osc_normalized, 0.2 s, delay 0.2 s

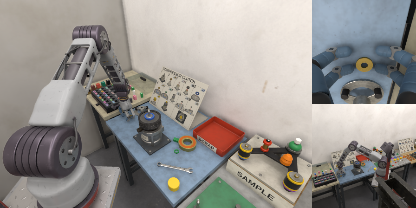R 856 -20 1, 0 0 -100, 75 66 0, 38, tips 18 -27 131, 18 27 131, -18 27 131, -18 -27 131. Base. Camera -16 -313 709, 82 9 -56, 7 -100 -6

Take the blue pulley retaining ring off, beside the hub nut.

[-0.013, -0.009, 0.200, 0.000, 0.000, 0.000, 0.28, 0.000, -0.034, 0.002, 0.000, 0.030, 0.001, 0.000, 0.032, 0.000, 0.000, -0.035, 0.001, 0.000, 0.000, 0.000]
